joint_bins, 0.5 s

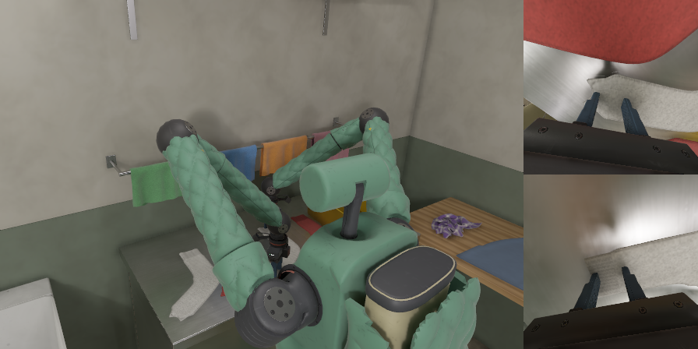R joints -50 140 28 113 109 -50 146, 710 -309 15, 0 0 -100, -99 11 0, 40. L joints 125 0 -126 127 104 -43 137, 456 -131 17, 0 0 -100, 46 -89 0, 40. Torso joints 643. Base. Camera -445 708 948, 70 -59 -40, -63 -78 3

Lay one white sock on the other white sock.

127 128 128 127 128 129 128 93 127 127 127 127 127 129 128 93 128 128 128 128
